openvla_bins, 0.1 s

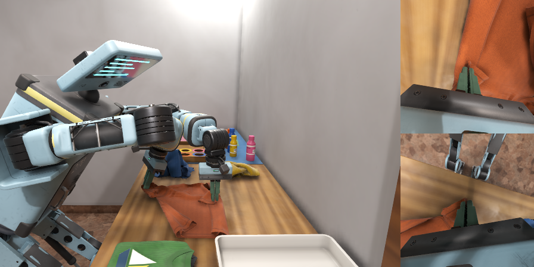R -205 195 1020, -35 92 19, -49 -35 79, 3. L 51 223 944, -1 98 22, -100 1 -6, 2. Base. Camera 455, 2 -98 -22

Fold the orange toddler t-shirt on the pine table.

128 128 128 128 128 128 6 130 119 129 128 122 122 0 128 128 128
